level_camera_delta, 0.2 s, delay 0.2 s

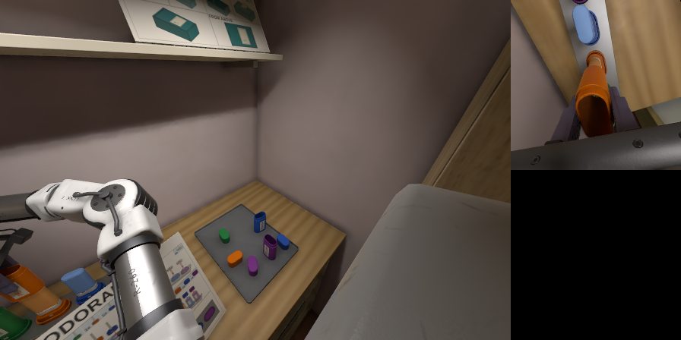R -612 459 228, -1 100 0, 57 1 -82, 35. Base. Head -42 31. Camera 653, 0 51 86, 100 0 0

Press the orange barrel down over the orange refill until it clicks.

R500557500500500500490 B500500500
